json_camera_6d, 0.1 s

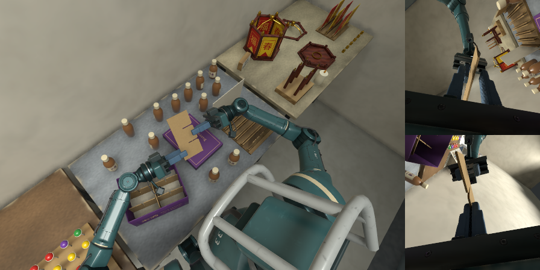R -31 -14 805, -84 46 -29, 41 20 -89, 2. L -73 64 801, 84 -46 28, -41 -20 89, 26. Base. Camera 1008, 4 -47 -88
{"right": {"position": [-0.031, -0.014, 0.805], "rotation": [0.357, 0.863, 0.358, 0.413, 0.198, -0.889], "gripper": 0.002}, "left": {"position": [-0.073, 0.064, 0.801], "rotation": [0.349, 0.866, 0.358, -0.408, -0.203, 0.890], "gripper": 0.026}, "base": [0.000, 0.000, 0.000]}

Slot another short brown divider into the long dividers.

{"right": {"position": [-0.031, -0.013, 0.805], "rotation": [0.357, 0.863, 0.358, 0.413, 0.198, -0.889], "gripper": 0.000}, "left": {"position": [-0.073, 0.064, 0.801], "rotation": [0.353, 0.867, 0.351, -0.405, -0.196, 0.893], "gripper": 0.000}, "base": [0.000, 0.000, 0.000]}
